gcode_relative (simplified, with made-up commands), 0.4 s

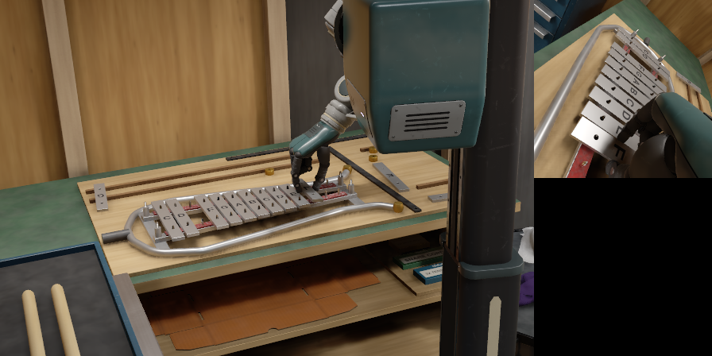R 123 -445 53, 9 0 -100, 96 25 9, 13, tips 15 27 125, 15 66 126, 7 45 62, -10 42 56, -22 42 51. Base. Camera 329 1115 692, -7 -93 -37, -99 10 -5

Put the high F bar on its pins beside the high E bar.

G91 G1 X0.0 Y0.0 Z0.0 A0.0 B0.0 C0.0 S16.9
M100 (thumb) -0.1 -2.9 0.2
M100 (index) 0.0 3.5 0.0
